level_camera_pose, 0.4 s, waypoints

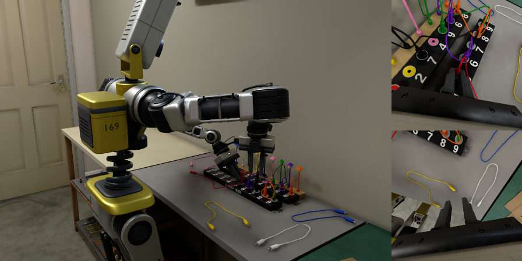R 198 446 1104, 0 100 0, 93 -1 -36, 25. L 181 592 1392, 53 75 -41, -62 1 -79, 10. Base. Camera 643, 0 27 96, 100 1 0
R550611526500600500593499464025 L545648598553575459438501421010 B500500500

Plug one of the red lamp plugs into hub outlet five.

R550612526500600500593500464025 L544652598553575459439500421000
